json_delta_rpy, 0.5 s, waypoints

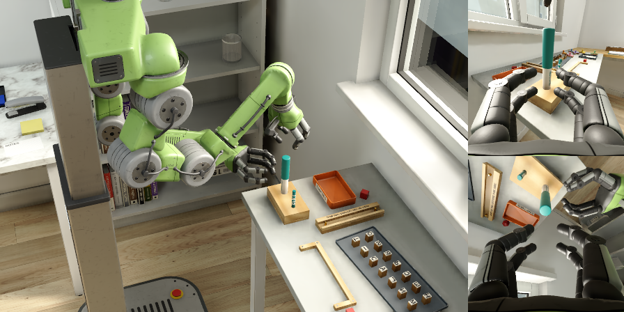R 475 -61 228, 27 20 -94, -59 81 0, 35, tips 18 -26 147, 18 25 147, -18 25 147, -18 -25 147. L 425 -19 86, 57 -82 0, -82 -57 0, 29, tips 18 23 147, 18 -22 147, -18 -22 147, -18 22 147. Base. Camera -183 -1490 1382, 25 75 -61, 95 -33 -1

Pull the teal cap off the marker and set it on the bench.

{"right": {"position": {"x": -1.1, "y": 1.3, "z": -59.4}, "rotation": {"roll": 0.5, "pitch": -0.1, "yaw": 0.4}, "index": {"index_x": 0.0, "index_y": 0.3, "index_z": 0.1}, "middle": {"middle_x": 0.0, "middle_y": 0.3, "middle_z": 0.1}, "ring": {"ring_x": 0.0, "ring_y": -0.3, "ring_z": 0.1}}, "left": {"position": {"x": 32.0, "y": -49.2, "z": -18.8}, "rotation": {"roll": 0.1, "pitch": 0.1, "yaw": 0.0}, "index": {"index_x": 0.0, "index_y": -0.6, "index_z": 0.2}, "middle": {"middle_x": 0.0, "middle_y": -0.6, "middle_z": 0.2}, "ring": {"ring_x": 0.0, "ring_y": 0.6, "ring_z": 0.2}}}
